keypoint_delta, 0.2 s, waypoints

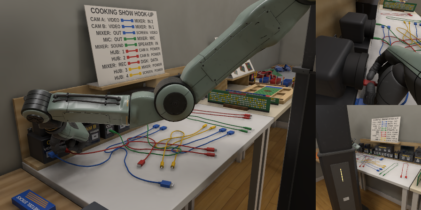R -312 383 800, -38 88 30, 72 8 69, 0, tips 17 43 127, 25 69 132, 8 54 76, -13 52 67. Base. Camera 426, 0 27 96, 100 1 0

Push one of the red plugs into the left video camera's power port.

R495501501501500502501500502t508522488i505477483m500500500r500500500 B500500500
